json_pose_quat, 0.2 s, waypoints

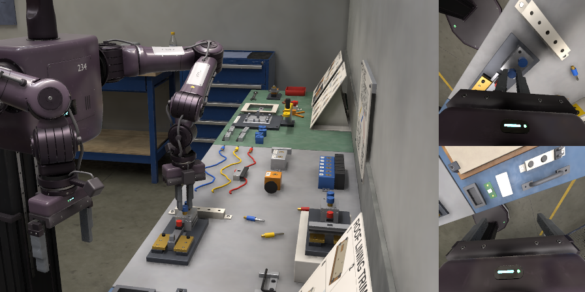R 384 -342 211, 0 0 -100, 0 -100 0, 110. L 350 165 88, 0 0 -100, 65 76 0, 18. Base. Camera 1018 -998 694, -41 86 -31, 90 43 -1
{"right": {"position": [0.384, -0.342, 0.211], "rotation": [0.001, -1.000, 0.000, 0.001], "gripper": 0.110}, "left": {"position": [0.350, 0.165, 0.088], "rotation": [0.002, -0.344, -0.939, 0.000], "gripper": 0.018}, "base": [0.000, 0.000, 0.000]}

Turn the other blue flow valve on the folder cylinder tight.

{"right": {"rotation": [0.000, -1.000, 0.000, 0.001]}, "left": {"position": [0.351, 0.165, 0.087], "rotation": [0.003, -0.395, -0.919, 0.000], "gripper": 0.000}, "base": [0.000, 0.000, 0.001]}
